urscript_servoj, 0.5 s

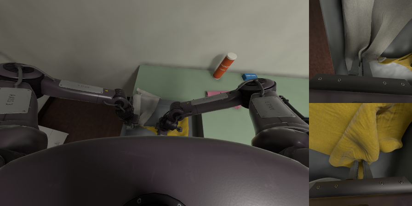R joints 67 30 -117 112 -44 -31 77, 281 -27 23, 4 23 -97, -99 13 -1, 12. L joints 81 38 -124 113 -54 -21 -32, 325 147 45, -1 -2 -100, -21 -98 2, 7. Torso joints 814. Base. Head 0 62. Camera 119 2 725, 47 0 -88, 0 -100 0
servoj([1.1666, 0.5154, -2.0494, 1.9510, -0.7602, -0.5410, 1.3440]) # right
rq_move(228) # right
servoj([1.4142, 0.6580, -2.1691, 1.9792, -0.9408, -0.3616, -0.5529]) # left
rq_move(238) # left
set_torso([0.814])
set_base([0.000, 0.000, 0.0000])
set_head([0.0008, 1.0822])

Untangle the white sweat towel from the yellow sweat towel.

servoj([1.1684, 0.5814, -2.0796, 1.9677, -0.7422, -0.5376, 1.2931]) # right
rq_move(227) # right
servoj([1.4181, 0.6538, -2.1710, 1.9759, -0.9577, -0.3683, -0.5440]) # left
rq_move(255) # left
set_base([0.000, 0.000, -0.0001])
